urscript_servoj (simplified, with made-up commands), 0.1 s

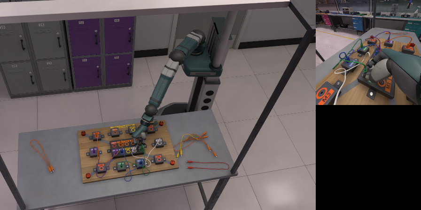R joints -56 72 60 0 57, 467 679 65, -22 59 -78, 97 24 -9, 0, tips 15 36 124, 18 57 125, 6 45 63. Torso joints 744. Base. Camera 641 1793 1846, -13 -62 -77, -99 9 10
servoj([-0.9846, 1.2541, 1.0509, 0.0066, 1.0009])
rq_move(255)
set_thumb([0.015, 0.036, 0.124])
set_index([0.018, 0.057, 0.125])
set_middle([0.006, 0.045, 0.063])
set_torso([0.744])
set_base([0.000, 0.000, 0.0000])

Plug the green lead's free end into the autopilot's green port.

servoj([-0.9838, 1.2704, 1.0381, 0.0124, 0.9992])
set_thumb([0.016, 0.053, 0.118])
set_index([0.019, 0.042, 0.119])
set_base([0.000, 0.000, 0.0003])
